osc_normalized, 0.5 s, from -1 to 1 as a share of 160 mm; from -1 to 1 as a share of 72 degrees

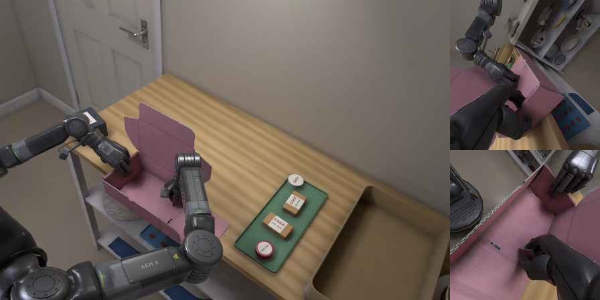R 530 -112 891, 14 -36 -92, 2 93 -36, 12, tips 21 59 114, 21 77 125, 4 96 123, -11 106 122, -27 103 103. L 488 132 911, 34 -10 -93, 2 99 -10, 14, tips 15 -34 122, 23 -65 125, 6 -63 125, -10 -42 59, -21 -41 53. Base. Camera -51 -589 1893, 62 36 -70, 58 -81 9

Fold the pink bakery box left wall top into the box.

[0.000, 0.000, 0.000, 0.000, 0.000, 0.000, 1.00, 0.000, 0.000, 0.000, 0.000, 0.000, 0.000, 0.000, 0.000, 0.000, 0.000, 0.000, 0.000, 0.000, 0.000, 0.000, 0.004, 0.006, 0.030, -0.142, -0.001, -0.052, 1.00, 0.001, -0.033, -0.013, -0.003, 0.032, -0.008, 0.001, 0.030, -0.012, 0.000, 0.000, 0.000, 0.000, 0.000, 0.000, 0.000, 0.000, 0.000]
